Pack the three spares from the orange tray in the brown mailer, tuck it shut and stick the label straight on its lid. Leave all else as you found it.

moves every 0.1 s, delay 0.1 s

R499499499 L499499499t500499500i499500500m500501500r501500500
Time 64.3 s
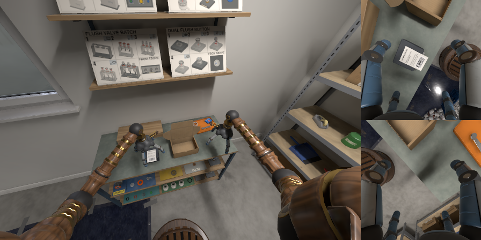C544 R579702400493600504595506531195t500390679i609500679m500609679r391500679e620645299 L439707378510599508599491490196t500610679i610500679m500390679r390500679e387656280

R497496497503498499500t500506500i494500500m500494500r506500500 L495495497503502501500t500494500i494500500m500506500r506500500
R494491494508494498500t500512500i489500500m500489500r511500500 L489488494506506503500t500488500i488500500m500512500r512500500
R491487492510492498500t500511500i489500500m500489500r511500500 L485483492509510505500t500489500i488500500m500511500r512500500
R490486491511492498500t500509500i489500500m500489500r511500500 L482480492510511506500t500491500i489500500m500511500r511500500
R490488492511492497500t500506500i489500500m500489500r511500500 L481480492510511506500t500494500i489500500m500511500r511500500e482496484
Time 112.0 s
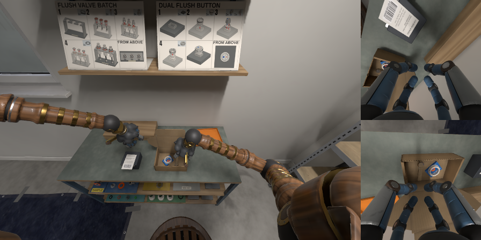C544 R502681363479593529435464567032t500474678i523500678m500526677r475500677e612643310 L424665379510592537403501524032t500526679i526500678m500474679r474500679e353535301

R535477515495499502500t500506497i491500496m500491496r509500496 L514498509492515498500e501516509
R534478519492499502500t500499501i502500501m500502501r499500501 L514499508493515497500e501521510
R530481523489498502500i507500503m500505503r494500503 L514500507493515497500e502520510
R526484527488498503500m500507504r492500504 L514499508494516497500e502525511
R520489529488498504500 L514501508494516496500e502529511
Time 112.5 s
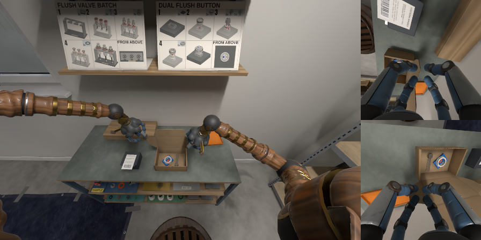C544 R521670372474595519435468568027t500476678i521500677m500523677r479500677e625634307 L432665384522596519414510550032t500526679i526500678m500474679r474500679e355541306

R513493529489498505500 L513503507494515495500e504533513
R503498524491499504500 L513506505495515495500e505535513
R497502518494499503500 L510508503496514495500e506530511
R496503508 L505506500498508497500e505521508
R499500501
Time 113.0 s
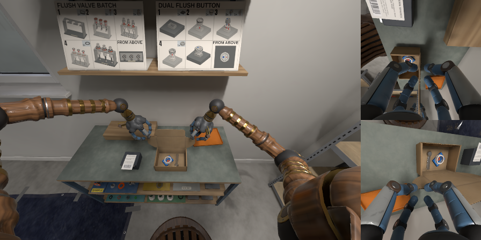C544 R526667385466594500434476572031t500474679i526500679m500525679r475500679e623628315 L439667387533594501433523570032t500526679i526500678m500474679r474500679e357556311

L501498498500500500500
L500499498
hold
hold
hold
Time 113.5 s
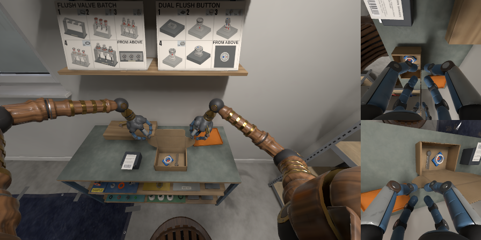C544 R525667386466594500434476572031t500474679i526500679m500525679r475500679e623628316 L439668387534594499434524572032t500526679i526500678m500474679r474500679e357558312

R499500499
hold
hold
hold
L501499500
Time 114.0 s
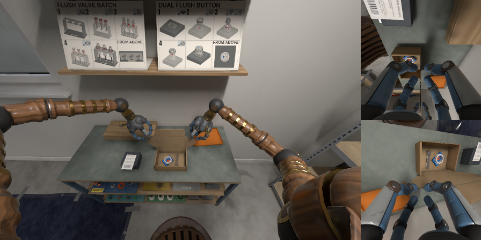C544 R525668386466594500434476572031t500474679i526500679m500525679r475500679e622628316 L439668387534594499434524572032t500526679i526500678m500474679r474500679e357558312

R501499501 L501499501 B499501500
R501499502 L502499502 B497502500
R502499503 L502499502 B496503500
R503499504 L502499503 B495503500
R503499506 L503499506 B494504500
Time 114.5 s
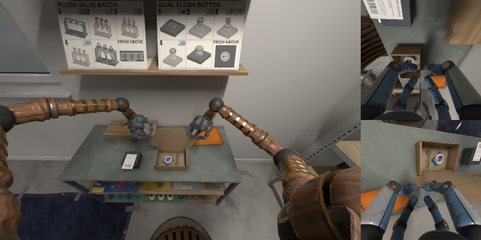C544 R526668387466594500434476572031t500474679i526500679m500525679r475500679e622628316 L440668388534594499434524572032t500526679i526500678m500474679r474500679e358559313

R504499507 L504499507 B492505500
R505499508 L504499508 B491506500
R505499509 L505500509 B490506500
R505499510 L506499510e511503510 B490507500
R506499511 L506499511 B489508500
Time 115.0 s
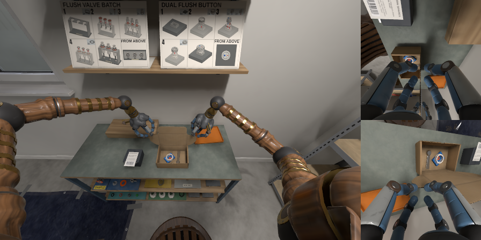C544 R528668392466594500434476572031t500474679i526500679m500525679r475500679e622626318 L443668393534594499435525572032t500526679i526500678m500474679r474500679e361561316

R506499512 L506499512 B488508500
R506499512 L507499512 B487508500
R507499512 L507499512 B487509500
R507499512e497491507 L507499513 B487509500
R507499513 L506499513 B487509500
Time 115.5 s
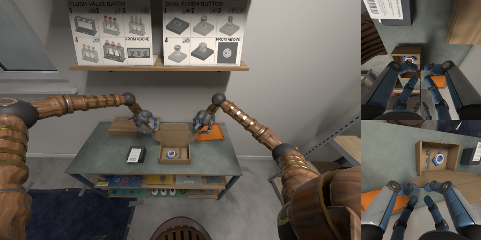C544 R532667400466594500434476572031t500474679i526500679m500525679r475500679e622624321 L447667401534594499435525572032t500526679i526500678m500474679r474500679e366562321

R507499513 L507499513 B487509500
R507500513 L507500513 B486509499
R507499513 L507499513 B486509500
R507498512 L507499512e516504511 B487509500
R506498512 L506499511 B488508500
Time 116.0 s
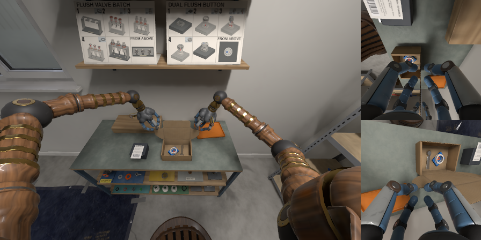C544 R536668407466594500434476572031t500474679i526500679m500525679r475500679e621621324 L450668408534594499435525571032t500526679i526500678m500474679r474500679e373566326

R505499512 L506499511 B489508500
R505500511 L505499511 B489507500
R505499509 L505499510 B490507500
R505499508 L505499508 B491506500
R504498507 L504499507 B492505500
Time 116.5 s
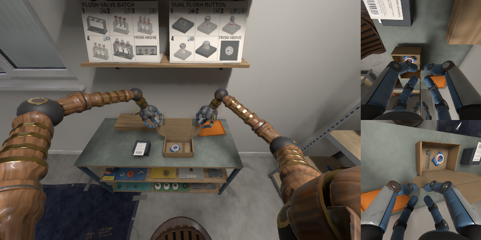C544 R539668414466594500434476572031t500474679i526500679m500525679r475500679e619619326 L454668415534594499435525571032t500526679i526500678m500474679r474500679e379567330

R503499506 L504499506 B493505500
R502499505 L503499505 B494504500
R501499503 L502499503 B495503500
R501499502 L501499502 B497502500
R501499501 L501499501 B498501500
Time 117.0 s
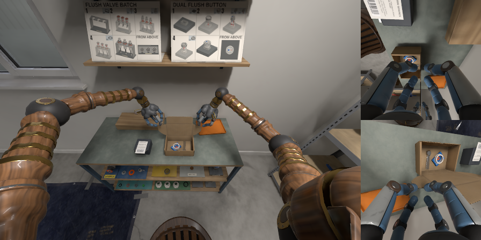C544 R541668417466594500434476572031t500474679i526500679m500525679r475500679e618617328 L456668418534594499434524571032t500526679i526500678m500474679r474500679e382569332

hold
hold
R500499498
hold
hold
R499500498 L500500498
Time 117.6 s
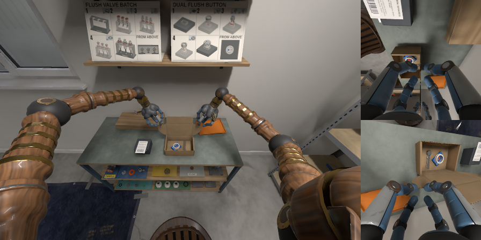C544 R541668418466594500434476572031t500474679i526500679m500525679r475500679e618617328 L456668419534594499434524571032t500526679i526500678m500474679r474500679e383569332

R496506498 L501506498
R494512498 L503513498
R492517498 L504518498
R492518498t500503500i498500500m500498500r502500500 L505519498501501500500t500497500i498500500m500503500r503500500
R493516499t500505500i495500500m500496500r505500500 L505516498t500495500i496500500m500505500r505500500e511513506
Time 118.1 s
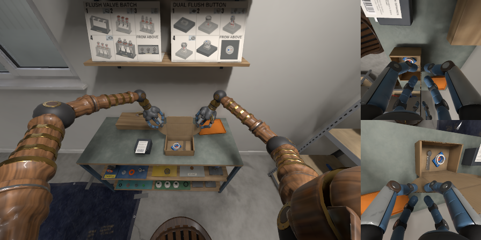C544 R538674417466594500434476572031t500474679i526500679m500525679r475500679e616620327 L457674418534594499435524572032t500526679i526500678m500474679r474500679e384573332

R495512499m500495500 L505512498500500500500t500495500m500505500r505500500e512509506
R497506498t500505500i495500500m500495500r505500500 L503505499t500495500i496500500m500505500r505500500
R499501497t500505500i495500500m500495500r505500500 L500501498501498500500t500495500i496500500m500505500r505500500
R499499495501507500500t500505500i495500500m500495500r505500500 L499499495501492500500t500495500i496500500m500505500r505500500
R498499492501514500500t500505500i495500500m500495500r505500500 L500499491500486500500t500495500i495500500m500506500r506500500
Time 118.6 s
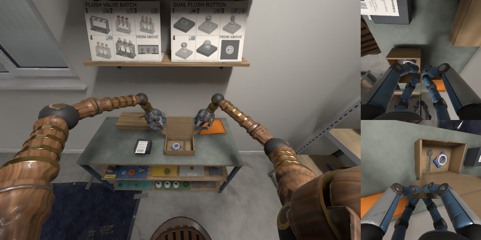C544 R537679417466594501436476573017t500482679i519500679m500519679r481500679e614623326 L459679418534594500433524570017t500518679i520500679m500481679r481500679e386576333

R498499490500517500500t500505500i495500500m500495500r506500500e504510490 L500499490500483500500t500495500i495500500m500506500r506500500
R498500490500518500500t500505500i495500500m500495500r506500500e503509490 L501499490500483499500t500499499i495500500m500503499r506500499e493489497
R498500491500518500500t500505500i499501500m500494500r501499499e501511490 L501500491501483499500t500500499i495500500m500501499r506500499
R497500491501517500500m500494500e500512490 L502500491501483500500i495500500r506500500
R496500491501517500500t500501499i496501498m500498498r505498497e499512490 L503499490500483500500i495500500r501500500
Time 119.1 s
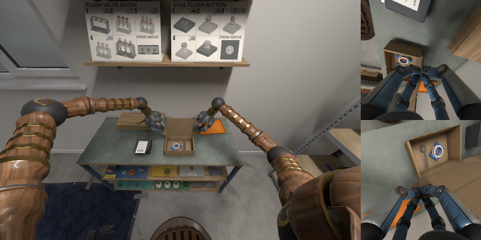C544 R536679413468594513463475589004t500489680i515499680m500513680r484502680e617629320 L460679414532594512414524546013t500516679i514500679m502484679r489500679e380568330

R495499491501517501500t500508495i485501492m500487492r518498491 L504499490500483499500i498500499m497502499r502500499
R494500491500517501500t500517489i474502484m501477483r531498482 L504499491501483499500t500490495i488500492m497513493r513499492
R493500491500517500500t500522485i468503478m501470478r537497475 L505499491501482500500t500482490i477500484m497524485r524499484
R493499491501517500500r534497477 L506499491501482500500t500476485i469500477m497532478r532499476
R493500491501517500500 L507499492501483499500m497529479r530498477
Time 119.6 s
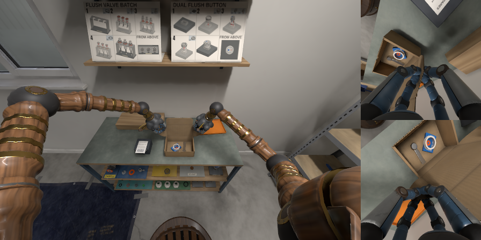C544 R534679409474594524494474596000t500491678i512498678m500510678r487502679e616636313 L461680410527594523404524515008t500515679i511501678m503488678r492502678e381557330

R492500492501518500500r532496477e492511496 L508499492501483499500i470499478m497528480e506498503
R491500492502518501500i470503479e491510497 L508500492501483499500m497527481e501508502
R491500492502517501500 L508500493501483499500e500514502
R490500493501517501500 L508500493502483499500e503510503
R490500493501517500500 L509500493502483499500e507509505
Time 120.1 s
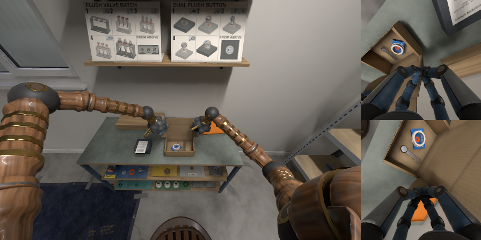C544 R531680406482593533527472592000t500491678i512499678m499510678r488502679e613643309 L464680407519593532405525483006t500514678i511501678m503489677r492502678e383554331

R490501493502516500500 L510500493502483499500e507510505
R490501493502516501500 L510500494502483499500e509510506
R490501494502517501500i470501479m502471479 L510500495502483499500e509512506
R490501495502517501500 L511500496502483499500e511513507
R489501495503517501500 L510500496503483499500m499526482r530496478e512514507
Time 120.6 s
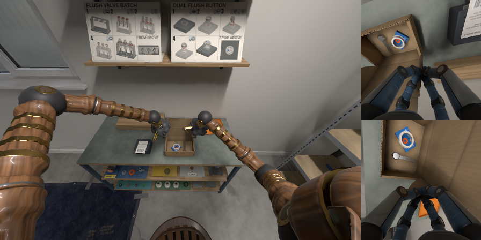C544 R528680404493591540556470577000t500491678i511499678m499510678r488502679e605650307 L468681405508591540416528454005t500514678i511501678m502489677r492502678e385558333

R489501496503517501500 L510501496503483498500e511514506
R490502495503515501500 L509502495503484498500
R492506491508512501500t500521485i470501478m504471479r532497478 L507505491508488499500m498528480
R494510486513508501500 L506509486513492499500
R496512483516503500500e499521458 L504512483516496499500
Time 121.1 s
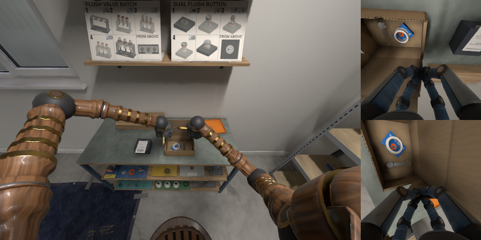C544 R524681401503587550576466555000t500491678i511499678m499510678r488502679e596656304 L471681402498587550433536435005t500513678i511500678m502489677r491502678e389564335

R497514483518500499500e510514459 L502514483518500500500i471501479
R498516484518498499500e516509461 L501515485518502501500
R499516486517496498500 L500516486518503501500
R500515487516494497500 L499516488517505502500e501531496
R500514488513493496500 L498514489514506504500t500485491i477501485m499522486r524497484e502524497
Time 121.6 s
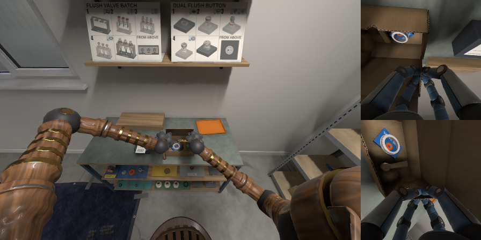C544 R524688394504566575576449541000t500491678i511499678m498510678r488501679e602664283 L471688395499567574433555450005t500513678i511500678m501489677r491502678e386581333

R500509492507495497500 L499508494508505503500t500495497i492500495m500508495r508499495e500515497
L500503498503503502500t500501500i501500500m500499500r499500500e500505499
L499501499501502502500t500501500i501500500m500499500
R498501499500499499500t499522485m505471479r531497478 L499500500t500501500i502500500m500499500r499499500
L499500501500502501500t500501499i502500499m500499499r499499499e497502498
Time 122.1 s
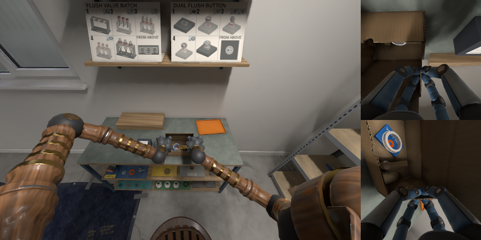C544 R525691392502559581572443539000t500491678i511499678m498510678r488501679e609662277 L470691393502559581428557461010t500516679i513500679m501487678r489503679e386587332

L498499499500502502500t500504499i506500499m500495499r493499499e493506495
L498493491t500509499i511500500m499489500r484498499e489509492
L499486482i511500501m499489502r482497500e487504492
Rt499522485m506471479 L500478475498500500500t500505501m499492502r490498501e490491496
L502472473495500500500r497499501e494480500
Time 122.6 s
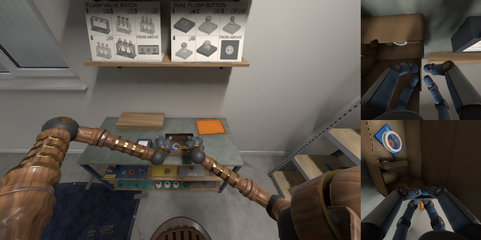C544 R524691392502558581572443540000t500491678i511499678m499510678r488501679e609662277 L470687387503560580426555461029t500525678i523500678m501477678r474501678e382589329

L506468477491500500500e496470503
L509466484487499500500e500464505
L513465490484498500500e503462506
L515465493483499500500e507461507
Re498499502 L517465497484499500500e511460507
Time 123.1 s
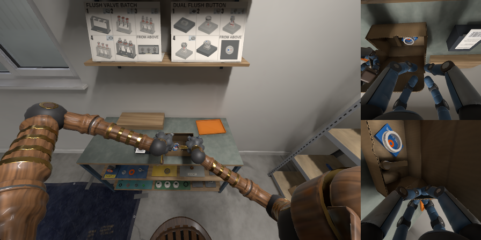C544 R524690392502558581572443540000t500491678i511499678m499510678r488501679e609662277 L475669378502576565427545450031t500525679i526500679m500475679r474500678e380573331

Rt499522484m507471479r530497479 L519465501484499500500e515462507
L521467506484499500500e517468507
L522470510484499500500e517477507
L519481512486499499500e517487507
Rt499522484m508472479 L513491513490499499500
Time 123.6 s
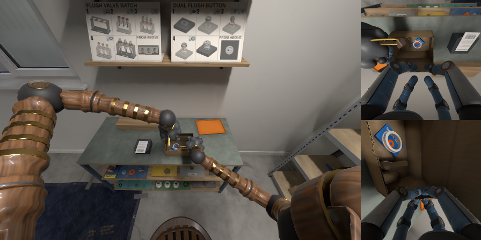C544 R524691392502559581572443540000t500491678i511499678m499510678r488501679e608663277 L485653379501591541428529437031t500525679i526500679m500475679r474500678e387555334

Rt499522484 L506497508495499500500
Rt499522484
Rt499522484
Rt499522484
Rt499522484
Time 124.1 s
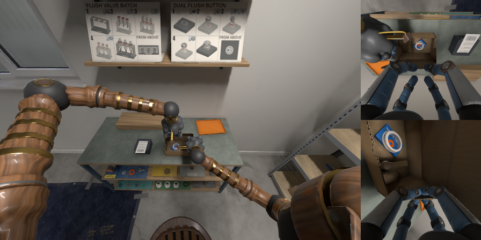C544 R524691392502559581572443540000t500491678i511499678m499510678r488501679e608662277 L488653382500594534428524435031t500525679i526500679m500475679r474500678e391553336

Rt499523484
Rt499523484
Rt499523484 L499499499
Rt499523484m509472479
Rt499523484m509472480r530497480
Rt498523484
Rt498523484
Rt498523484 L499504500
Rt498523484 L499511503
Rt498523484 L499517505500499500500
Rt498523484m510472480 L499519506
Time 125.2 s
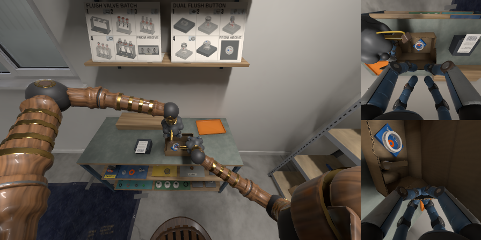C544 R524691392502559581572443540000t500491678i511499678m499511678r488501679e608662277 L487655383500594535428524435031t500525679i526500679m500475679r474500678e391555336

Rt499512492i484500490m504485491r516498491 L500516504
Rt500499500i499500500m500499500r501500500 L499511498e501507501
Ri501500500m500501500r499500500 L499506495e502503501
R501500499t500499500i501500500m500501500r499500500 Le500500500
Rt500499499i501501499m501502499r499500499
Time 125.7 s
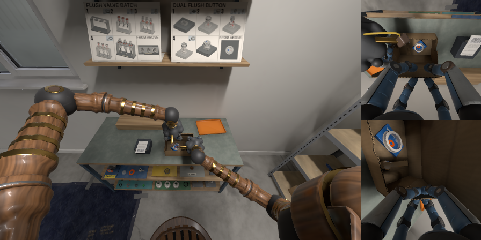C544 R524691392501559581572443540004t500489678i513499679m498512679r486502680e609662277 L487663384500594534429524434032t500525679i526500679m500475679r474500678e393560337

R501500499t500498499i502501499m501502499r499500499
R501498493t500491500i508501500m501509500r493499499 Lm500499500
R501496482t500483500i513501500m501516500r488499499
R501494472m501513501
R502493466t500493501i507500501m501507501
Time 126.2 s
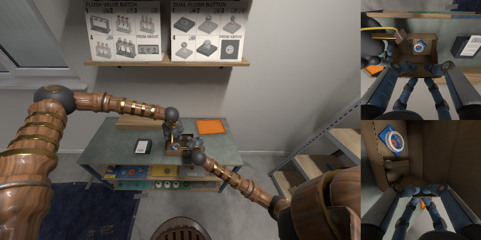C544 R525690388501559581572443540021t500479678i520500678m499520678r480501679e610662275 L487662384500594534429524434032t500526679i526500679m500474679r474500678e393559337

R513494469t500500501 Lm500501500
R532496480r499499500 Lr501500501
R546495494498500500500t500498500i503500500m500502500r497499500 L500500499
R550490505496500500500e538470493 Lr501500500
R546486517492500500500t500498500e530471506
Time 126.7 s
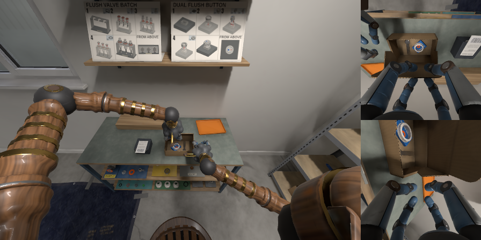C544 R537687377501559581572443540035t500472679i527500679m500527679r473500679e625654267 L487662384500594534429524434033t500526679i526500679m500474679r474500679e393559337

R540485529488500500500e520474522 Lm501500500
R527487539486500500500m500501500e509479540 L498503494501500500500
R512491547486500499500e496483556 L498510486504500500500
R497495548486500499500e480495559 L499515481507500499500
R485498544487500500500e463510550 L499516480507500499500r500501500
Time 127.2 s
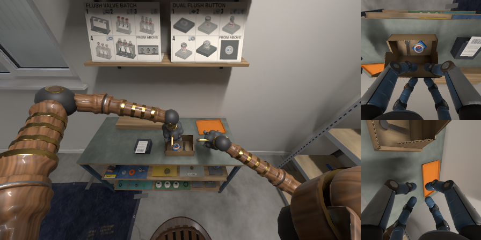C544 R555682394501575566571453552040t500470679i530500679m500530679r470500679e634641282 L487665382500593537429526435033t500526679i526500679m500474679r474499679e392561337

R478501538489500500500e455515544 L499517480507500500500
R474505533489500500500e461503547 L500517482507500500500
R472507531489500500500e468489551 L500518483506500500500m501501499
R470507530490500499500e468481552 L499519484506500500500
R466508529489500500500e464479551 L499521484507500500500
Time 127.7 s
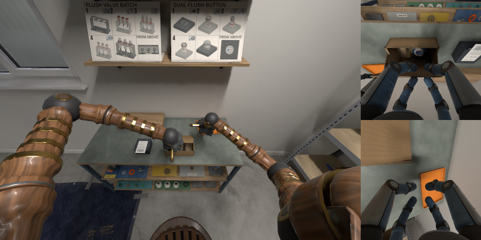C544 R544684415500589546571468562040t500470679i530500679m500530679r470500679e615641309 L487674372500587549429535439033t500526679i526500679m500474679r474500679e393569337

R461510528488500500500e458478550 L499523484507500500500
R458511526488500500500e453477547 L499524485508500500500
R456513522488500500500e448477542 L499525486508500500500m501501500r501501500
R455514518488499500500e444478537 L499525487508500500500
R455515514488499500500e440478532 L500525488508500500500
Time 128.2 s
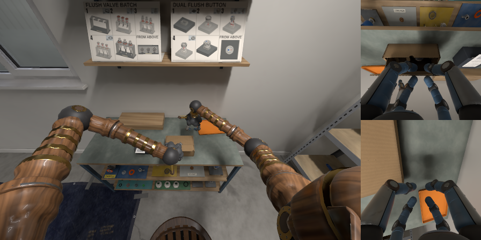C544 R522691429501598522571484568040t500470679i530500679m500530679r470500679e591629335 L487687365500580561429543444032t500526679i526500679m500474679r474500679e396583337

R457516508489500500500e439479526 L500525489507500500500m500501500
R458516504490500500500 L499524491506500500500
R459517499493500500500 L499525492505500500500
R460517493497500500500 L500526493503500500500e507522496
R471516491 L500524495e508515498
